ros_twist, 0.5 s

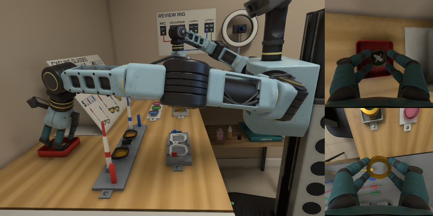R 434 -219 126, 0 0 -100, 100 9 0, 37, tips 19 -26 131, 19 27 131, -19 28 131, -19 -27 131. L 681 361 32, 42 -14 -90, 15 -96 22, 32, tips 19 24 130, 19 -24 131, -19 -23 131, -19 24 131. Base. Camera 211 766 290, 30 -90 -31, -95 -29 -6

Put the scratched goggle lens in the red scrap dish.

right_twist: {linear: {x: 0.000, y: 0.000, z: 0.000}, angular: {x: 0.00, y: 0.00, z: 0.00}}
right_gripper: {position: 0.022}
right_thumb: {thumb_x: 0.000, thumb_y: 0.000, thumb_z: 0.000}
right_index: {index_x: 0.000, index_y: 0.000, index_z: 0.000}
right_middle: {middle_x: 0.000, middle_y: 0.000, middle_z: 0.000}
right_ring: {ring_x: 0.000, ring_y: 0.000, ring_z: 0.000}
left_twist: {linear: {x: -0.019, y: -0.003, z: 0.070}, angular: {x: 0.00, y: 0.00, z: 0.00}}
left_gripper: {position: 0.035}
left_thumb: {thumb_x: 0.000, thumb_y: 0.002, thumb_z: 0.000}
left_index: {index_x: 0.000, index_y: -0.003, index_z: 0.000}
left_middle: {middle_x: 0.000, middle_y: -0.003, middle_z: 0.000}
left_ring: {ring_x: 0.000, ring_y: 0.002, ring_z: 0.000}
cmd_vel: {linear: {x: 0.000, y: 0.000}, angular: {z: 0.000}}
